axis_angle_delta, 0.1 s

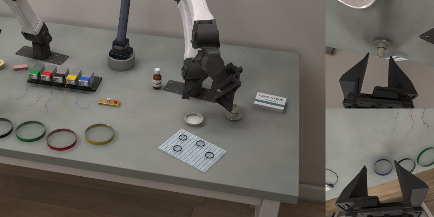R 397 -297 119, -5 3 -100, 3 100 3, 75. L 151 452 54, -12 68 -72, -98 -19 -2, 55. Camera 1544 736 1079, -75 -28 -60, -36 93 2

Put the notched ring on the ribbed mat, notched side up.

left position: -0.4 0.6 -1.1; rotation: -0.30 0.95 0.09 0.9; gripper: 4.5
